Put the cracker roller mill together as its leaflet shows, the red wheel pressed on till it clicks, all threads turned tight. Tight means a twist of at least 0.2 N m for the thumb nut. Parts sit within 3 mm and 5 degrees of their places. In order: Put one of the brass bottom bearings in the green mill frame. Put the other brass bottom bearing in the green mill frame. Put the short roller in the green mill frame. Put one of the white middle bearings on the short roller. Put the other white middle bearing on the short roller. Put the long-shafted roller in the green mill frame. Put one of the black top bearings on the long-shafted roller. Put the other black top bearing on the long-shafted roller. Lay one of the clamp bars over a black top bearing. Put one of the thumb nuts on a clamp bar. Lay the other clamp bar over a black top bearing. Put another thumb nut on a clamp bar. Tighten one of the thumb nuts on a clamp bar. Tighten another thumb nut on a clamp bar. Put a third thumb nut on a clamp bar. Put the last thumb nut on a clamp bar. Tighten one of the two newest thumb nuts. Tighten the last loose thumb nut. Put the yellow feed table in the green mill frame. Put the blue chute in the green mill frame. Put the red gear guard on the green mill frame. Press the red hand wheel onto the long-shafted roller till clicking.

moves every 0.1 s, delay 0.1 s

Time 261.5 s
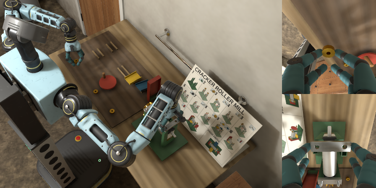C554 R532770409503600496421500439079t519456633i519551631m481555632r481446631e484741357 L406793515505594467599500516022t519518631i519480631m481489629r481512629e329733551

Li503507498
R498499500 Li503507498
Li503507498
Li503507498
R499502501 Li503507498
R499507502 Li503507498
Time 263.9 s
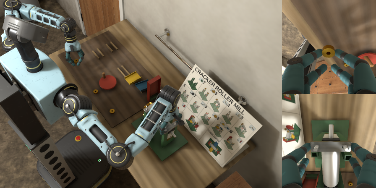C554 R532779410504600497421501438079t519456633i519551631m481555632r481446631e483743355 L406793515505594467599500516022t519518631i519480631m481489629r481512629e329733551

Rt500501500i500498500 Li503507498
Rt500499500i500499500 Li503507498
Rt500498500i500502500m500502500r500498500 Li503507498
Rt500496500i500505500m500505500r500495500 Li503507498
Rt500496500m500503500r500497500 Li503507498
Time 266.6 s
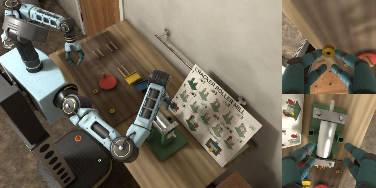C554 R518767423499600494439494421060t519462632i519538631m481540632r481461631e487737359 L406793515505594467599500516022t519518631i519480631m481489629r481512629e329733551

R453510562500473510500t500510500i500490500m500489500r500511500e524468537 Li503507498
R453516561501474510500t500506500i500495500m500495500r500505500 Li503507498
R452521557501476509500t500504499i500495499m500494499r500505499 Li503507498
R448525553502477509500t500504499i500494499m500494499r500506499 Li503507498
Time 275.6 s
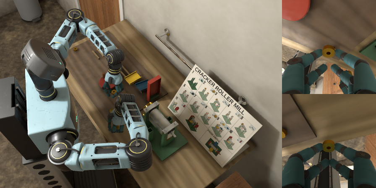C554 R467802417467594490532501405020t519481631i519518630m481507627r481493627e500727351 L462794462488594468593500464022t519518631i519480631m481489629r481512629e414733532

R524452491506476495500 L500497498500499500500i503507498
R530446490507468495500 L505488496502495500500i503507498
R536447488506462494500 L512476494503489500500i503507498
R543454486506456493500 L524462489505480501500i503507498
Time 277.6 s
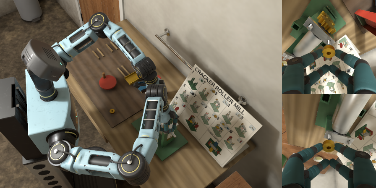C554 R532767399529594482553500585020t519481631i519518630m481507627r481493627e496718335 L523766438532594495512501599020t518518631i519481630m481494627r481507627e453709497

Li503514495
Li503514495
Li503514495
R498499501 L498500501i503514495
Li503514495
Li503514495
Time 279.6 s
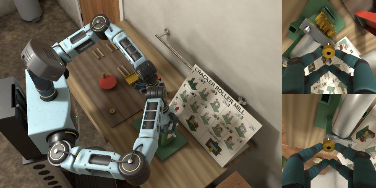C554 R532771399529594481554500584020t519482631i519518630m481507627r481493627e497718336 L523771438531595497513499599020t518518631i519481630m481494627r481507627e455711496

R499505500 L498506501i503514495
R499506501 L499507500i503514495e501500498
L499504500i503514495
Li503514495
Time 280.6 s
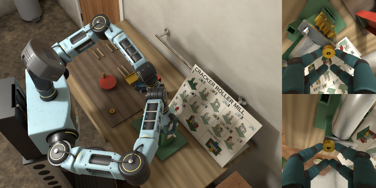C554 R532772399528594481556500583020t519482630i519518630m481507627r481493627e497719336 L523773438531595496515499599022t518518631i519481631m481490629r481511629e455711496

R494500497499552500500i500484494 L496500495500552500500t500494498i503509497m500502499r500498499
R493500498499560500500e503493526 L494500495500560500500t500493498i503511497m500504499r500496499
R492500499499563500500e499486523 L493500496500564500500i503513495m500505498r500495498
R492499500500564500500e499487520 L492500497499565500500t500492497i503515495m500505498r500495498
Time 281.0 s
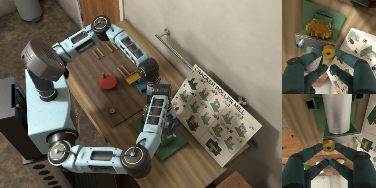C554 R531773398512594468592501539020t518482630i519518630m481507627r481494627e498719343 L522773435523595481566499575021t519518631i519480631m481490628r481510628e455717500

R492499501500564499500 L491500498499565500500t500491497i503516494m500505498r500495498
R493499502500564500500 L491500500499564500500i503517494m500505498r500495498
R493500504500564500500 L491500501500564500500t500491497i503517493
R494500505500564500500 L491500503500565500500i503517493
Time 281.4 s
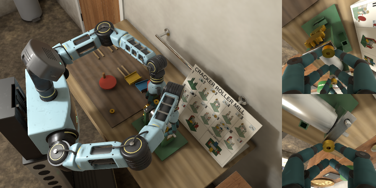C554 R528773398486594469592501461020t518482630i519517630m481507627r481494627e498716348 L519773434502595469600500505021t518517631i519481631m481494627r481507627e458724498

R495500506500564500500e500503490 L492500504500565500500i503517494
R497500507500564500500e498500485 L493500506499565500500i503516494
R498499507500564500500 L494500507499565500500i503516494
R499500507500564500500 L495500508500565500500i503517494
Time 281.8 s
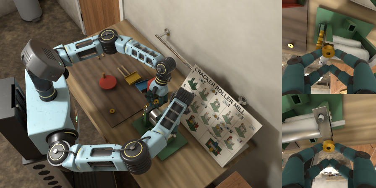C554 R525773400468594489536501407020t518482630i519517630m481507627r481494627e498717344 L516773435479595477573500431021t518517631i519481631m481494627r481507627e463727488

R501500507500564500500 L497500508500564500500i503517494
R503499507500564500500 L498500509500564500500i503517494e504492471
R504499506500564500500 L500500509500565499500i504516494e502488478
R505499505500564500500 L502499508500565499500i504516494e500485483
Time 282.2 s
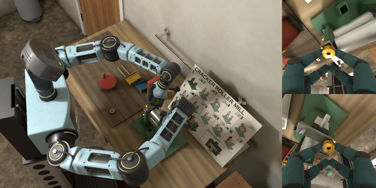C554 R525773403470594515457501410020t518482630i519517630m481507627r481494627e496717334 L514773438468595499501499400020t518518631i519481631m481494627r481507627e465726477

R506500504501564500500 L503500507501565499500i504516494e499485489
R506500502501564500500 L505500506501565500500i504516494e497487496
R506500501501564500500 L506499505501565500500i504516494
R506500500500564500500 L507499504500565500500i504516494
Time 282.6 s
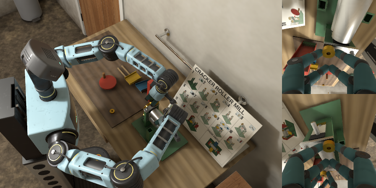C554 R528773405490594533405500468020t518482630i519518630m481507627r481494627e491714324 L515773441478595522428500430020t518518631i519481631m481494627r481507627e465721473

R506499498500564499500 L507500502500564500500i504516494
R505499497500564499500e493483503 L507500501500564500500i504516494
R505500496500564500500e497485509 L507499499500564500500i504516494
R504500495500558500500 L506499498500559500500i504516494
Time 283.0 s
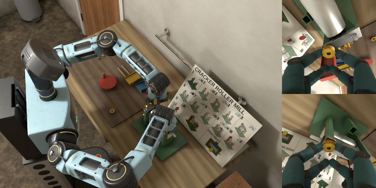C554 R531773405517594530412501547020t518482630i519518630m481507627r481494627e487707322 L519773443501595531400500503020t518518631i519481631m481494627r481507627e463718479

R502499495500550500500 L504499497500550500500i504516494
R501499496500534500500 L502499497500534500500i504516494
R500499498500518500500 L500499498500518500500i504516494
Li504516494
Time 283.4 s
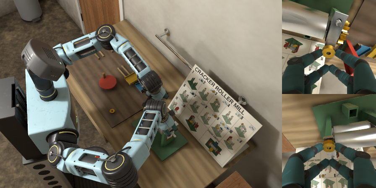C554 R533773403531594514457500590020t518482630i519518630m481507627r481494627e486702327 L521773442520595525422500563020t518518631i519481631m481494627r481507627e461717486

Li504516494
Li504516494
Ri499485494 Li503515494
Rt500504499i500493498m500499500r500501500 Lt500496499i502507498m500502499r500498499
Rt500499500i500501500m500501500r500499500 Lt500501500i500499500m500499500r500501500
Rt500498500i500502500m500502500r500498500 Lt500502500i500498500m500498500r500502500
Rt500496500i500504500m500504500r500496500 Lt500504500i500496500m500496500r500504500
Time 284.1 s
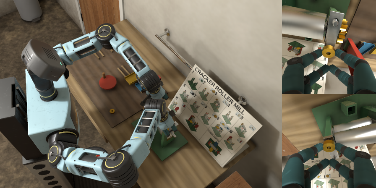C554 R533773403532594513462500592021t518481631i519519631m481508627r481493627e487701328 L521773442521595524426499567022t518519631i519480631m481493627r481507627e461717487

Rt500494500i500506500m500510502r500489502 L499500500t500507500i500494500m500488502r500511502
R499500500t500496500m500512503r500487503 Li500494500m500486503r500513503
Ri500502500m500512503r500488503 Lt500502500i500498500m500488503r500512503
Rt500499500r500492502 Lm500492502r500508502
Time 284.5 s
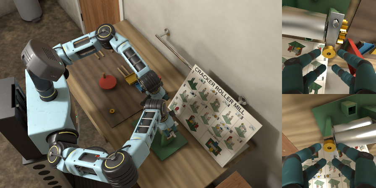C554 R533773403532594513462500592032t518476631i519525631m481516628r481484628e487701328 L521773441521595524426499567034t518525631i519475631m481484629r481516629e461717487

Rm500505501r500495501 Lm500495501r500505501
Rm500503501r500497501 Lr500503501
R498499501500494499500r500498501 L498499501500494500500
R498499502500486499500 L497499502500485500500
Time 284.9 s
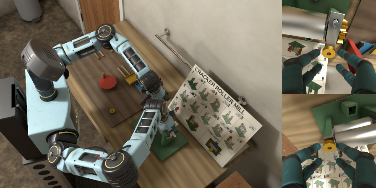C554 R533773403532594513462500592034t518475631i519525631m481523630r481477630e487701328 L521773441521595524426499567034t518525631i519474631m481476631r481524631e461717487

R497498503500470500500r500499500 L495498502500470500500r500501500
R496498504500453500500m500501500 L494498502501453499500
R494498504500441500500 L493498501502442499500
R494498503500437500500 L492498499502437500500
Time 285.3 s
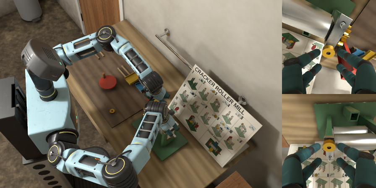C554 R532772404526594522434501575034t518475631i519525631m481524631r481475631e487705324 L520773442512595529408499539034t518525631i519474631m481475631r481525631e462717483

R493498503500436500500 L491498499501436500500
R492498503500435500500e511518506 L492498499502435500500
R492499502500434500500e512514512 L492499498502435500500
R492499500501434500500e514512519 L493499497501435500500
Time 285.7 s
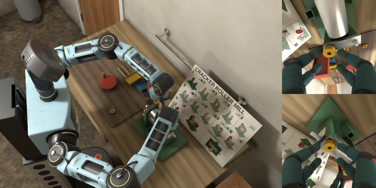C554 R529772405502594533400500505034t518475631i519525631m481525631r481475631e489714321 L517772442486594530408499460034t518525631i519474631m481475631r481525631e465720473

R492499498501435500500 L494499495501436500500
R492499497500435500500 L495499495501436500500
R493500496500435500500 L496500495500435500500e500503513
R495500495500435500500 L497500495500435499500
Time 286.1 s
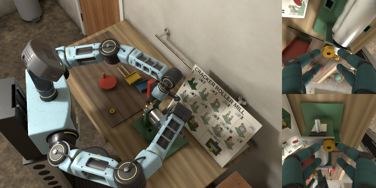C554 R527772404476594525429500430034t518475631i519525631m481525631r481475631e494718329 L515772439468594512466500406034t518525631i519474631m481475631r481525631e466723470

R496500495500435500500 L499499495500435500500
R497499494500435499500 L500499494500435500500
R499499494500435499500e506499530 L501499495500435500500
R500499494500435499500e504496526 L502499495499435500500
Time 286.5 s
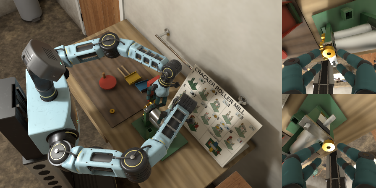C554 R525772401466594500502501400034t518475631i519525631m481525631r481475631e498720340 L516772436470594485545500411034t518525631i519474631m481475631r481525631e464723481

R502499495500435499500e503497522 L504498497499435500500
R502500495499435499500e499490516 L505499498499435500500
R504500496499435500500e497487511 L505499499500435499500
R505499496499436500500e497488505 L505499500500435499500
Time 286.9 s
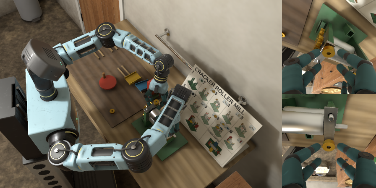C554 R527772399477594476575501433034t518475631i519525631m481525631r481475631e498718347 L518772434491594468596500472034t518525631i519474631m481475631r481525631e459720494

R505499498500436500500e497492497 L505498501499435499500
R506499499500435500500 L505499502499435500500
R506499500500435500500 L504499503499435500500
R506500502500435500500 L503500504500435500500e492465481
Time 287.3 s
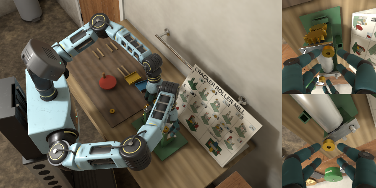C554 R529772398502594466600500508034t518475631i519525631m481525631r481475631e497714346 L521772435518594471586499551034t518525631i519474631m481475631r481525631e453711500

R504501503500443500500 L502500504500443500500e495469476
R502500502500455500500 L501500504500455500500e497476476
R501500501500472500500 L500500503500471500500
hold
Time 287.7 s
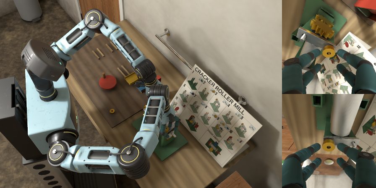C554 R532772399524594476569500572034t518475631i519525631m481525631r481475631e496714339 L522772437532594490531499595034t518525631i519474631m481475631r481525631e450700493

R500500501500496500500 L499500501500495500500
hold
hold
R498499500
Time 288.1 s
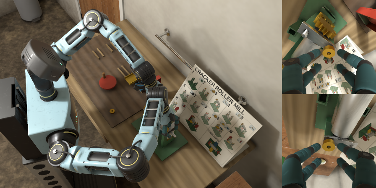C554 R533772399527594479560501580034t518475631i519525631m481525631r481475631e496714337 L523772437533594494518499598034t518525631i519474631m481475631r481525631e450698490

hold
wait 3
R498499500t500506500i500493500m500493500r500507500 Lt500493500i500507500m500507500r500493500
Rt500501500i500498500m500498500r500502500 Lt500499500i500502500m500502500r500497500
Rt500504499i500492498m500492498r500508498 Lt500495499i500508498m500508498r500492498
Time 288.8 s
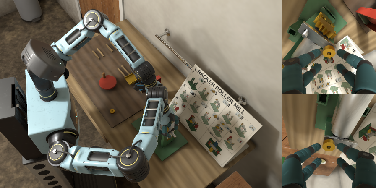C554 R532772399527594479560500580031t518476631i519524631m481524631r481476631e496714337 L523772437533594494518499598031t518523631i519476631m481476631r481524631e450698490

R499499500t500504500i500496500m500495500r500505500 Lt500495500i500505500m500505500r500495500
Rt500503501i500501501 Lt500496500
Rt500500501m500497501r500503501 Lt500502501i500498501m500503501r500497501
Ri500498500m500500501r500500501 Lt500498499i500503499m500501500r500499500
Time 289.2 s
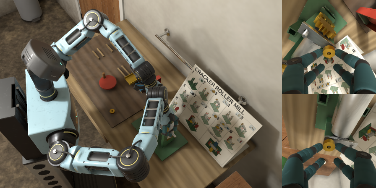C554 R532772399527594479560501580024t518480631i519521631m481518630r481483630e496714337 L523772437533594494518499598023t518519631i519480631m481483630r481517631e450698490

Rt500505498i500491497m500494498r500506498 Lt500493498i500510497m500507497r500493497
Rt500510497i500483495m500487495r500513495 Lt500489496i500516494m500512494r500487494
Rt500512496i500482493m500485493r500515493 Lt500489496i500516494m500513494r500487494
R498499500500503500500i500483494m500489496r500511496 L499499500500503500500t500489496i500517494
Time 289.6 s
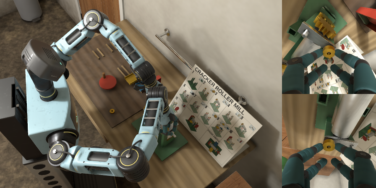C554 R532772399527594479560500580021t518481631i519519631m481509628r481491628e496714337 L523772437533594494519499598021t518518631i519481631m481491627r481508627e450698490

R497499499500516500500i500483494 L498499499500516500500m500505499r500495499
R496499498500531500500m500495498r500505498 L497499497500531500500
R494499498500548500500 L496499496500548500500
R493499498500560500500e504500523 L495499496500560500500
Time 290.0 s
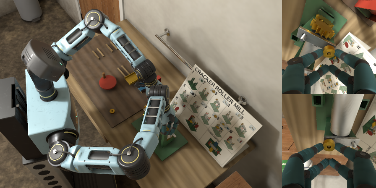C554 R532772398521594474578501563021t518482630i519519631m481506627r481494627e496714340 L522772436531594487542499591020t518518630i519482631m481494627r481506627e450700493

R492499499500566500500 L494499496499566500500
R491499500499568500500 L493499497499568500500
R492499502499568500500 L492500499499569499500
R492499503500568500500 L492500500499569499500
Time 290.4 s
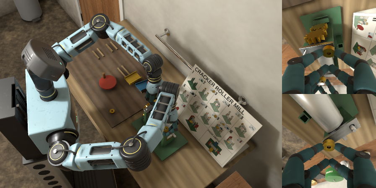C554 R528772398494594467599501486021t518482631i519519631m481506627r481494627e497715347 L520772434510594468595500532020t519518630i519481631m481494627r481506628e453713499

R493500504500568499500e501504499 L492500502500569499500
R494499506500568499500 L492500503500569500500
R496499507500569500500 L493500504500569500500
R497499507500569500500 L494500505500569500500
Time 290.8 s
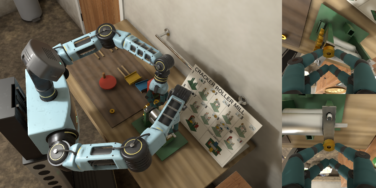C554 R526772399472594482555500416021t518482631i519519631m481506627r481494627e498716347 L517772435482594471586500448020t518517630i519481631m481494627r481506628e460721492

R499499507500569500500 L495499506500569499500
R500499508500568500500e493497472 L496500507500569499500
R502499507501568500500e490494469 L498500508500569499500
R503499506501568500500e488493468 L499499508500568499500
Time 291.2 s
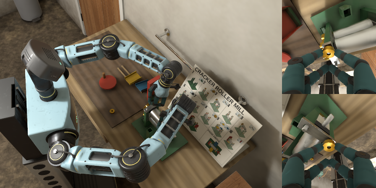C554 R525772403468594509472500404021t518482630i519519631m481506627r481494627e497717338 L515772437466594494516499401020t518517630i519481631m481494627r481506628e465724478

R505499505501569500500e486492469 L501499508500568499500
R506499504500569500500e485489473 L503499507501569500500
R506499503500569499500e484486477 L504499506501569500500
R507499501500568499500e485483484 L505499505500569500500
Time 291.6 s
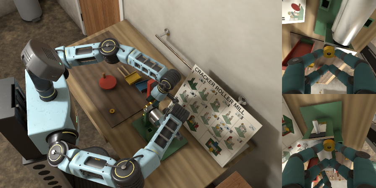C554 R528772405486594531409500459021t518482630i519519631m481506627r481494627e492714327 L516772440474594522436499423020t518518630i519482631m481494627r481506628e466723470

R506499500500568499500e485479491 L506500504500568500500
R506499498500568500500e490482497 L506499502500568500500e493487521
R505499496500568500500e495488503 L506499500500568500500e493487526
R505499496500566499500e499488510 L506499499499566500500
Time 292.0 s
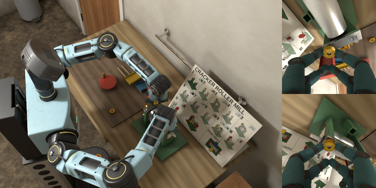C554 R531772405514594530409500542020t518482630i519519631m481506627r481494627e487707322 L519772442499594535400499499020t519518630i519482631m481494627r481506628e464719475

R503499496500558499500e500485516 L505499498499558500500
R502499496500546499500 L503499498500546500500
R500499497500527500500 L502499499500528500500
R499499498500512500500
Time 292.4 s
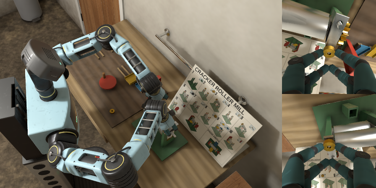C554 R533772403531594514457500590020t518482630i519519631m481506627r481494627e487702326 L521773441521594527422499563020t519518630i519482631m481494627r481506628e461716484

hold
L499499500
R499499500
Rt500507498i500487495m500496498r500503498 Lt500492498i500511496m500503498r500497498
Rt500502500i500496499m500499500r500501500 Lt500498500i500503499m500501500r500499500
Rt500499500i500501500m500501500r500499500 Lt500501500i500499500m500499500r500501500
Rt500497500i500503500m500504500r500497500 Lt500503500i500497500m500497500r500503500
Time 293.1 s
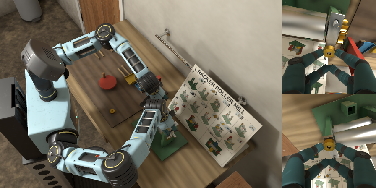C554 R533772403531594513462500592022t518482631i519520631m481507628r481493628e486701328 L521772441523594526426499567022t519519631i519481631m481493628r481507628e461716486

Rt500495500i500505500m500507501r500493501 Lt500505500i500495500m500493501r500507501
Rt500492500i500506499m500513502r500487502 Lt500507500i500493500m500487502r500513502
Rt500496501i500503500m500513503r500487503 Lt500504500i500496500m500487503r500514503
Rt500499500m500511502r500489502 Lt500501500m500489502r500511502
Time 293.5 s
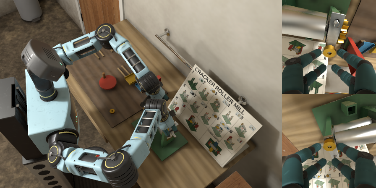C554 R533772403531594513462500592034t518475631i519525631m481516629r481484629e486701328 L522772441522594526426499567033t519525631i519476631m481484629r481515629e461716486

Lr500507501
Ri500499500m500504501r500496501 Lm500496501
R499499501500498500500 L499500501500498500500
R498499501500490500500 L498499501500490500500
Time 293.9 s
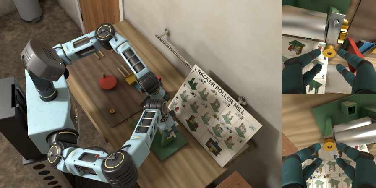C554 R533772403531594513461500592034t518475631i519526631m481524631r481476631e486701328 L521772441522594526426499567034t519525631i519475631m481476631r481524631e461716486

R497499502500479500500t500499500r500499500 L497499502500478500500
R496499504500462500500 L495499502500460500500
R495499504500448500500 L493499502500446500500
R495499504500439499500 L492499501500437499500
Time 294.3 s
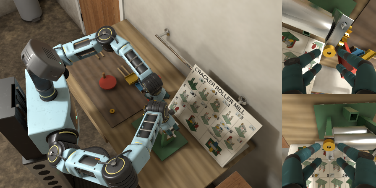C554 R532772404525594522434500575034t518475631i519525631m481525631r481475631e487704325 L520772442512594532408499538034t519525631i519475631m481475631r481525631e462716482

R494499504501436499500e506522492 L492499501500435499500
R493499503501435500500 L492500500500434500500
R492499502501435500500 L492500499500434500500
R491499501500435500500 L492499498501434500500
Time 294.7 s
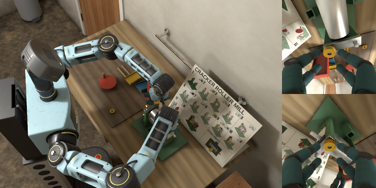C554 R530772405502594534400500505034t518475631i519525631m481525631r481475631e489712321 L517772441485594530409499458034t519525631i519475631m481475631r481525631e465719473

R492500499500436499500 L493499496501434500500
R492499498500436499500 L494499495500434500500
R493499497501436500500e514507529 L496500495500434500500
R494499496500435500500e513504533 L497500495500434500500
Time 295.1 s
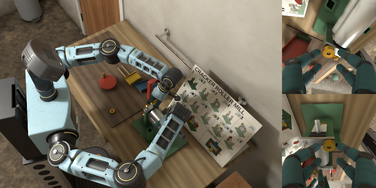C554 R527772404477594525427501432034t518475631i519525631m481525631r481475631e494718327 L515772439467594510470499405034t519525631i519475631m481475631r481525631e466723470

R495500495500435500500e512503534 L498500494500434500500e496499528
R496500494500436500500e510503534 L499499494500434500500
R498500494500436500500 L501499495500433500500
R499499494500436499500 L503499496499433500500
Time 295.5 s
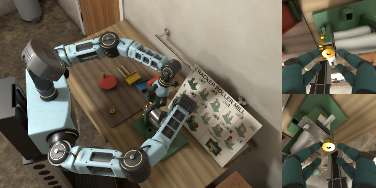C554 R525772401466594501499501400034t518475631i519525631m481525631r481475631e497719338 L516772436471594483550500413034t519525631i519475631m481475631r481525631e464723480

R501499494500436499500 L504499497499434500500
R502499495499436499500 L504498497499434500500
R503499495499435499500e499488515 L505499498499434500500
R504499496499435500500e497485510 L505499500500433500500
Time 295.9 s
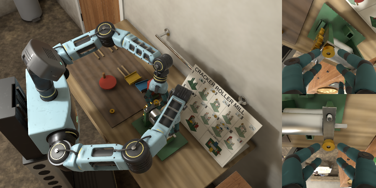C554 R527772399476594476572501430034t518475631i519525631m481525631r481475631e499719346 L518772434493594467598500479034t519525631i519475631m481475631r481525631e459720494

R505499497500436500500e496487502 L505499501500434500500
R505500498500436500500e497493496 L504499502500434500500e486469503
R505500499500436500500 L505499503499434499500
R506499501500436500500 L504499504499434499500
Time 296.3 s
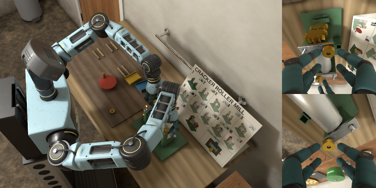C554 R529772398501594466600501504034t518475631i519525631m481525631r481475631e497715347 L521772435520594473581499559034t519525631i519475631m481475631r481525631e453712500

R505500502500439500500 L503500505499436500500
R504500502500449500500 L501500504500447500500
R502501502500463500500 L500500504500461500500
R501500502500480500500 L500500503500479500500
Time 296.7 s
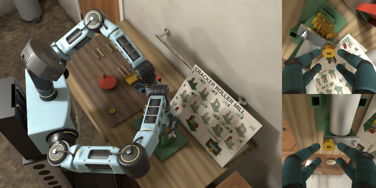C554 R532772399523594475572500569034t518475631i519525631m481525631r481475631e496714340 L523773437534594493521500598034t519525631i519475631m481475631r481525631e451700492

R499500501500492500500 L499499502500491500500
R499499501
hold
hold
